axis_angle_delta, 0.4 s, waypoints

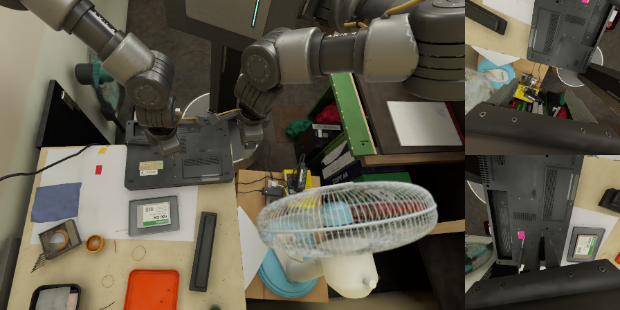R 449 -40 858, 0 -1 -100, 73 68 -1, 10. L 373 149 928, 0 0 -100, -91 -42 0, 92. Base. Camera 681 157 1529, -38 -3 -92, -32 94 10

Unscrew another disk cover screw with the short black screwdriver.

right position: 0.0 0.1 0.4; rotation: 0.04 0.00 -1.00 12.5; gripper: 0.0
left position: 0.1 0.0 0.0
base: 0.0 0.0 0.0
